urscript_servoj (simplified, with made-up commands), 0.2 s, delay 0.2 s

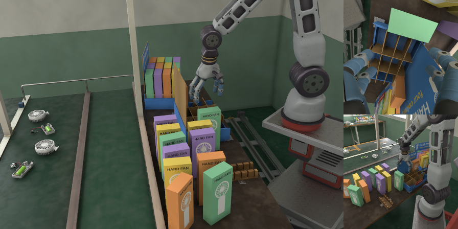R joints 49 8 128 -8 41 -27, 540 -314 233, -3 -10 -99, 96 -27 0, 98, tips 18 -57 147, 18 57 147, -18 57 147, -18 -57 147. Torso joints 381. Base. Camera 1546 492 834, -62 -63 -47, -70 72 -4
servoj([0.8483, 0.1327, 2.2418, -0.1375, 0.7171, -0.4688])
rq_move(56)
set_thumb([0.018, -0.057, 0.147])
set_index([0.018, 0.057, 0.147])
set_middle([-0.018, 0.057, 0.147])
set_ring([-0.018, -0.057, 0.147])
set_torso([0.381])
set_base([0.000, 0.000, 0.0000])

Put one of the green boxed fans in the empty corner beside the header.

servoj([0.7039, 0.1592, 2.2594, -0.1557, 0.7142, -0.0496])
rq_move(55)
set_thumb([0.018, -0.058, 0.147])
set_base([0.000, 0.000, 0.0001])
